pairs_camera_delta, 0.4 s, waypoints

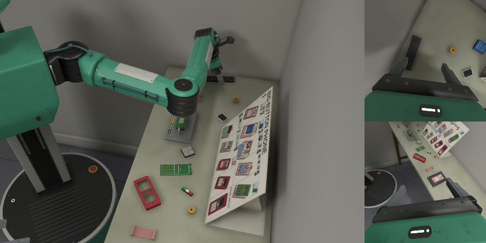R -404 265 864, 64 5 77, 75 17 -64, 110. L 159 -201 1561, 33 58 75, 14 75 -65, 92. Base. Camera 1126, 0 -65 -76

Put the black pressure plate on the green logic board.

R: position x=+0 y=+0 z=+0 rotation rx=+0.0 ry=+0.0 rz=+0.0 | L: position x=+12 y=+13 z=+55 rotation rx=-0.4 ry=+8.5 rz=+6.4 | base forward=+0 left=+0 turn_left=+0.0
